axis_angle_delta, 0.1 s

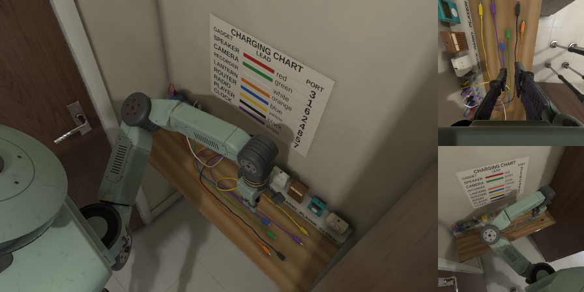R 597 -176 176, 10 1 -99, -99 -3 -10, 16. Base. Camera 232 -410 960, 43 44 -79, 73 -69 1

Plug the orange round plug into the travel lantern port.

position: -1.1 -4.6 -3.7; rotation: -0.22 0.97 0.00 3.6; gripper: 1.6
